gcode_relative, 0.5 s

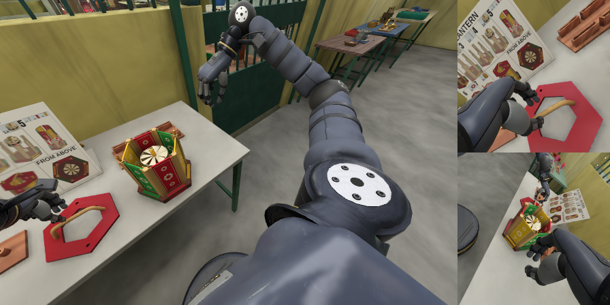R 481 -320 271, 0 0 -100, 17 99 0, 14, tips 15 32 124, 24 61 126, 7 61 125, -10 40 66, -21 40 59. L 546 204 96, -1 0 -100, -100 -1 1, 27, tips 15 -26 124, 24 -67 125, 6 -68 125, -10 -40 66, -21 -39 60. Base. Camera 109 -52 537, 49 -44 -75, -66 -75 0

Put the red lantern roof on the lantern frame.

T1 G91 G1 X0.0 Y0.0 Z0.0 A0.0 B0.0 C0.0 S13.2
T2 G91 G1 X0.2 Y0.4 Z-36.2 A0.0 B-0.7 C0.0 S26.2
